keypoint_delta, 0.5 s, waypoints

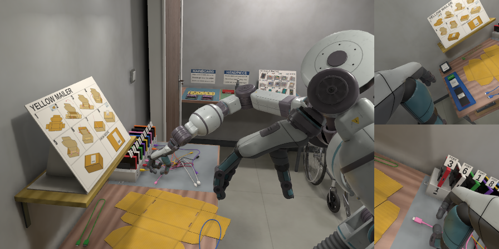R -137 794 1373, -1 99 -10, -95 2 30, 6, tips 25 39 133, 26 77 135, 8 55 93. L 152 346 539, 0 100 0, 100 0 -8, 119, tips 21 14 152, 30 -130 154, 6 -130 154. Base. Camera 825, 1 35 94, 100 -2 0

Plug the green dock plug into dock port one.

R498506490501501499493500502t500500500i500501500m500500500 L500500500 B500500500
